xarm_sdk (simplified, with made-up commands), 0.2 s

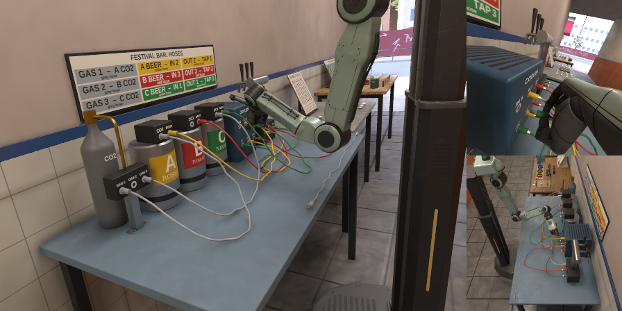R 526 -338 964, 35 -25 -90, -21 -96 19, 1, tips 22 42 128, 24 69 131, 8 54 76, -14 52 68. Base. Camera 130 1064 1309, 32 -90 -31, -95 -31 -9
arm.set_servo_cartesian([526.0, -337.6, 963.6, 168.3, -23.1, -7.8])
arm.set_gripper_position(6)
arm.move_thumb(22.4, 41.6, 128.1)
arm.move_index(24.4, 68.7, 130.5)
arm.move_middle(8.3, 54.4, 75.7)
arm.move_ring(-13.5, 51.8, 67.7)
base.move(0.0, 0.0, 0.0)

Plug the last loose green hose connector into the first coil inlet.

arm.set_servo_cartesian([536.1, -335.2, 959.4, 169.2, -22.5, -7.4])
arm.set_gripper_position(0)
arm.move_thumb(25.4, 62.6, 117.1)
arm.move_index(29.0, 48.2, 117.6)
arm.move_middle(8.4, 54.4, 75.6)
arm.move_ring(-13.5, 51.8, 66.7)
base.move(0.2, 0.0, 0.0)
